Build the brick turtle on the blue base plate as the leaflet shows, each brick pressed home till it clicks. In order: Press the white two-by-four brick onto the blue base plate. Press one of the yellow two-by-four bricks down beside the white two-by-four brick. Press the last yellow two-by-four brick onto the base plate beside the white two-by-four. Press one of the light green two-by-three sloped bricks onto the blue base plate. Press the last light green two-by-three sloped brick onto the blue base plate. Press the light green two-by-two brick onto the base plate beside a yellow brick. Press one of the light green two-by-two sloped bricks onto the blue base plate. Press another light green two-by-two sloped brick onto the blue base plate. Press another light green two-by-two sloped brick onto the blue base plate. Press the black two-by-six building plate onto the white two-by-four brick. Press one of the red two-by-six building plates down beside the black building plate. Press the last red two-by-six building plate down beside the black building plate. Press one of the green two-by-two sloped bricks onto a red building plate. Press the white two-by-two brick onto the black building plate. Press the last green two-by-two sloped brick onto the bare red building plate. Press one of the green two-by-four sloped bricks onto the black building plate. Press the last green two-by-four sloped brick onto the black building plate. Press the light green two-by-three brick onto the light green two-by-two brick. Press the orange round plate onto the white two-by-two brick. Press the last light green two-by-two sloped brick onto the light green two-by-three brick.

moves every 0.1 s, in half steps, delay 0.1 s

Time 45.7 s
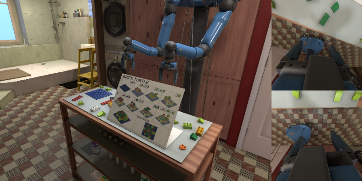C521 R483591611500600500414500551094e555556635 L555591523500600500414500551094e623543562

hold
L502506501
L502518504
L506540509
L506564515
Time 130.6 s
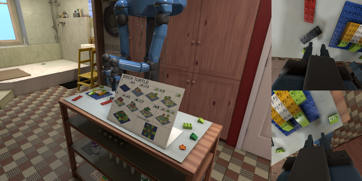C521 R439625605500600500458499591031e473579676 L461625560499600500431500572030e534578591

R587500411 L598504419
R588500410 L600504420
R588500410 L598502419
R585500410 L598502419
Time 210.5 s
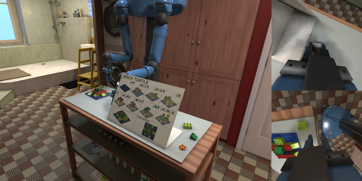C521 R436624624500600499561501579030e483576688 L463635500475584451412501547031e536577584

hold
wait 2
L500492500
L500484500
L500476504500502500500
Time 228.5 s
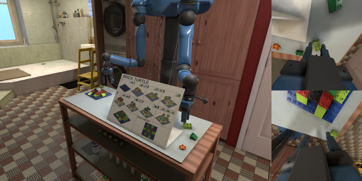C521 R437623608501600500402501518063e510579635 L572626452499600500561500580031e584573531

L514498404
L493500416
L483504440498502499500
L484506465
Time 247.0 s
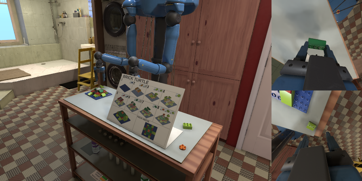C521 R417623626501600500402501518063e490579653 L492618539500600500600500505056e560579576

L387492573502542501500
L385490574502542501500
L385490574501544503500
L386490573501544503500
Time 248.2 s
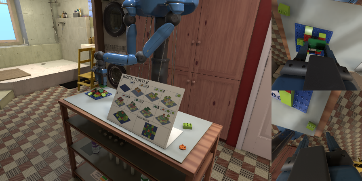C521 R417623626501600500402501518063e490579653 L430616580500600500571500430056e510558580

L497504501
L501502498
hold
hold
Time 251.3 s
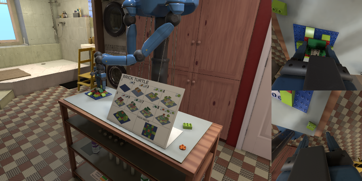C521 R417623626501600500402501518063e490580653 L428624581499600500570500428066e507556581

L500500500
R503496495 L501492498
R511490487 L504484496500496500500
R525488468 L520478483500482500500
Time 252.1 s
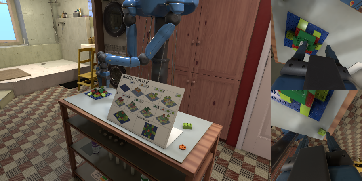C521 R427621611501600501402500518063e491579654 L437619571499600499590501457066e516563578

R575506394 L592506410503406499500
R575508394 L594510410501408498500
R573508393 L596510411499416497500
R573508393 L595508413499436497500
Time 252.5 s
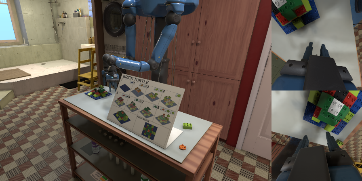C521 R444622588500600501402500518063e488579653 L458620551499600500597501524029e533572572

R574508392 L595508413500454500500
R574506392 L597506412500474500500
R574506392 L599506413
R576506393498498499500 L598506415
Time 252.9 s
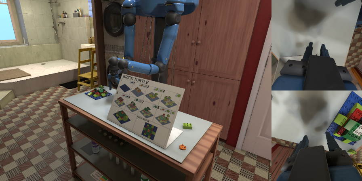C521 R458623568500600501402500518063e483579642 L476622535499600500586501551029e547576570

R573506393 L598506415
R564506407 L598506415
R552506423 L598506415
R535504448 L597506412
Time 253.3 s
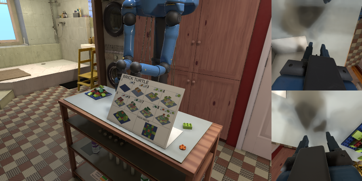C521 R475625544500600501401500517063e483575624 L501623514499600501585501552029e556578570

R520502470 L597506412
R509500487 L597506414
L597506414
L599506413
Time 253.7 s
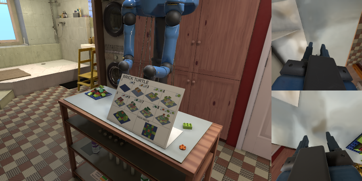C521 R479626538500600500401500517063e484573617 L522624495499600501585501552029e560578566

L597506414
L588504421
L576502433
L554502451
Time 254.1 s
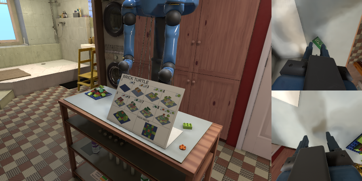C521 R479626538501600500401501517063e484573617 L540625480499600501585501552029e562576556

L531502469
L513500487
hold
hold
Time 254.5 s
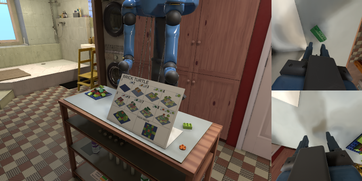C521 R479626538501600500401501517063e484573617 L549626472499600500586501552029e563574550

L500500500
hold
B500504500
B500510500
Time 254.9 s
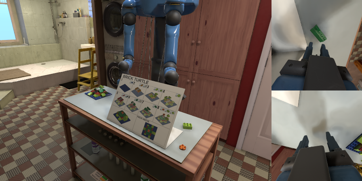C521 R479626538501600500401501517063e484573617 L549626472499600500586501551029e563574551

B500518499
B500526499
B500533500
B500539500
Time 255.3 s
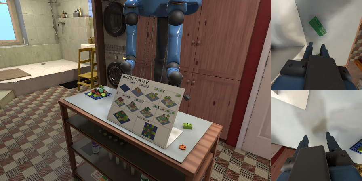C521 R485626532501600500401501517063e490573613 L555625467500600500586501551029e568574546

B500544500
B500548499
B500551499
B500553499
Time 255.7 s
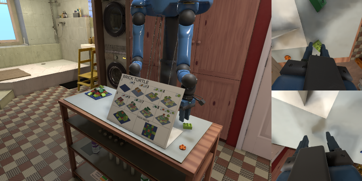C521 R500626519501600500401501517063e504573600 L570626453499600500586501551029e583574533

B500554500
B500555499
B500554499
B500552499
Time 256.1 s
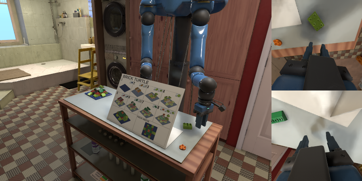C521 R519626503501600500402501517063e522573585 L588626437499600500586501551029e600574518

B500549500
B500545500
B500540500
B500534499
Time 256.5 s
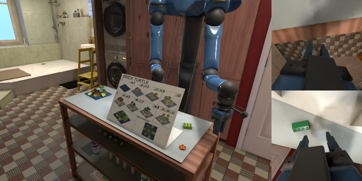C521 R535626489500600500402500518063e539573570 L604626423499600500586501551029e617574503

B500528499
B500522500
B500515500
hold
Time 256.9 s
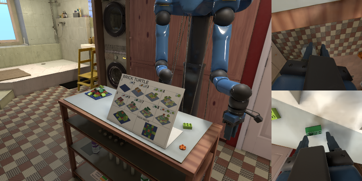C521 R543626481500600500402500518063e548573562 L613626415499600500586501551029e627574494

hold
hold
hold
hold
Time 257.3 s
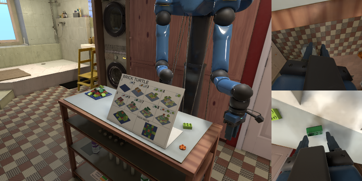C521 R543626482501600500402501518063e549573561 L612626415499600500586501551029e628574493

hold
R504502495 B500500500
R506504496
R509506495
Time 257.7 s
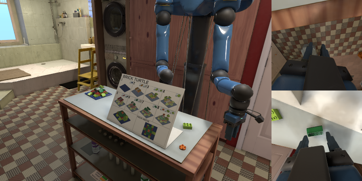C521 R544626481501600500402500518063e549573561 L613626415499600500586501551029e627574493

R509508495
R510506494
R508504493
hold
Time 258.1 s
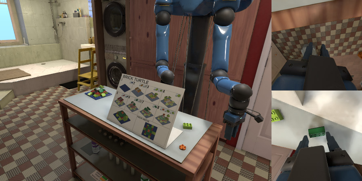C521 R545628480501600500402501518063e550572560 L612626415499600500586501551029e627574494

hold
hold
hold
hold
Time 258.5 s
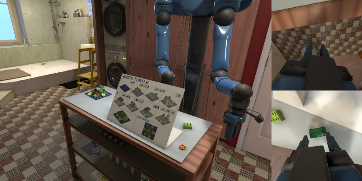C521 R546628479501600500402501518063e550572559 L613626415499600500586501551029e627574493

hold
hold
R499506502
R496512503
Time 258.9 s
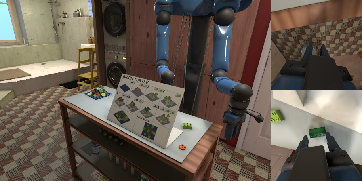C521 R546628479501600500402501518063e550572559 L613626415499600500586501551029e627574493

R496516503
R496516503
R499512502
R500508500
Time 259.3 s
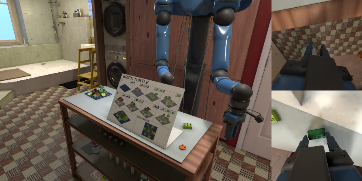C521 R545631480501600500402501518063e550572560 L613626415499600500586501551029e627574493

hold
hold
R500500500500498500483
hold
hold
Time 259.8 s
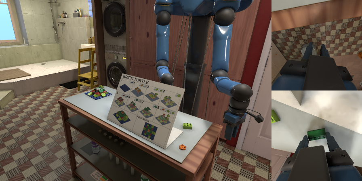C521 R545632480500600500401500517063e550572560 L613626415499600500586501551029e627574493

hold
hold
hold
R500494500
R499486502
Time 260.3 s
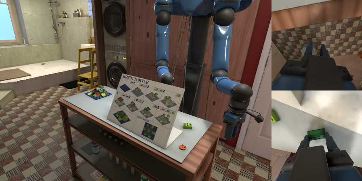C521 R545632480500600500401500517056e550572560 L613626415499600500586501551029e627574493

R496476505500502500500
R487470509
R472466520500504500500
R456464532500506500500
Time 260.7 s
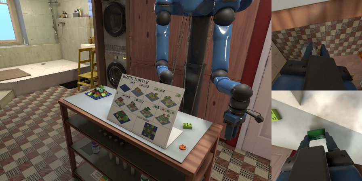C521 R543627481501600500402501518056e549573561 L613626415499600500586501551029e627574493

R435470546500510500500
R419476556500512500500
R408484566502512501500
R397490574502514501500
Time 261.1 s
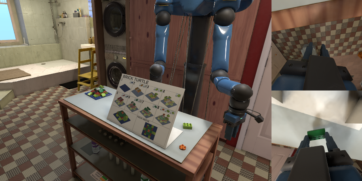C521 R528620492501600499403501525056e546575568 L613626415499600500586501551029e627574493

R392492576502516501500
R392494574502516501500
R392494574501514503500
R392494576501514503500
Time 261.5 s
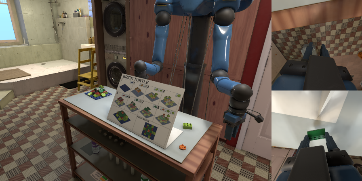C521 R504619509501600500407501537056e542577576 L613626415499600500586501551029e627574493

R392494576502516501500
R392494574500516500500
R392494574499514502500
R390492575501514503500
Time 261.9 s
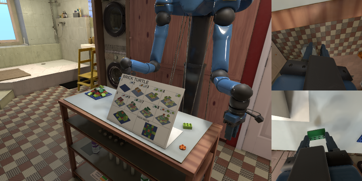C521 R481617525502600499412502547056e537577579 L613626415499600500586501551029e627574493

R390492575502516501500
R390494575502516501500
R390494575502516501500
R390492575501514503500
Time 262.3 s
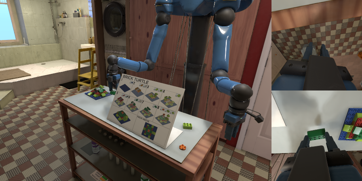C521 R457616542501600499418502557056e526574580 L613626415499600500586501551029e627574493

R390492575501514503500
R392492574502516501500
R400494569502514501500
R408498562501512503500
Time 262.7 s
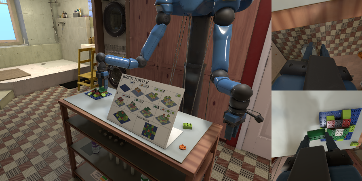C521 R434614558501600500425501566056e511568581 L613626415499600500586501551029e627574493

R424502552499510502500
R442504541499508502500
R463506526502506501500
R478506514
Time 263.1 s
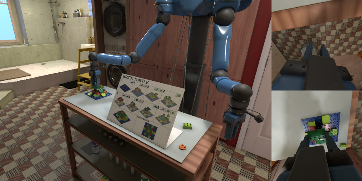C521 R419615569501600499430501571056e498561584 L612626415499600500586501551029e627574493

R491506505
R497504501
hold
hold
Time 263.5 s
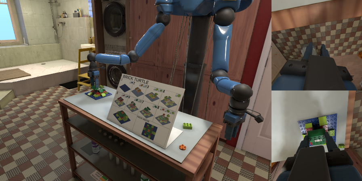C521 R417617570501600500430500571056e495558585 L613626415499600500586501551029e627574493

hold
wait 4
R502508501
R502518501500502500500
R502526501
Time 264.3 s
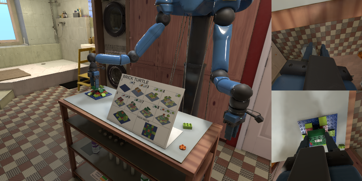C521 R417617570501600500430500571056e495559584 L613626415499600500586501551029e627574493

R502526501
R502518501
R502510501
R501506503
